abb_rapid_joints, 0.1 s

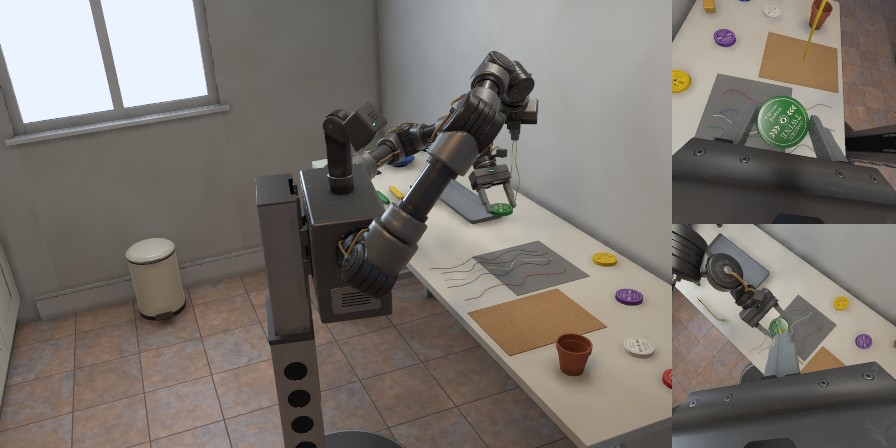R joints 142 -1 -106 70 -48 45 -57, 535 113 448, 24 50 -83, 90 -43 0, 0. L joints 88 52 -65 107 -69 22 -106, 534 195 204, 12 -70 -70, -99 -17 0, 69. Torso joints 676. Base. Camera -107 -1478 1019, 8 90 -43, 99 -13 -7
T_ROB_R: MoveAbsJ [142.1,-1.1,-106.3,70.0,-48.2,44.8,-56.6], vmax, fine, tool0;
T_ROB_R: g_MoveTo 0.0;
T_ROB_L: MoveAbsJ [88.1,51.6,-65.3,106.6,-69.2,22.3,-105.6], vmax, fine, tool0;
T_ROB_L: g_MoveTo 69.1;
Set_torso [675.5];
Set_base [0.0,0.0,0.0];

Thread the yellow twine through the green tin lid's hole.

T_ROB_L: g_MoveTo 54.8;
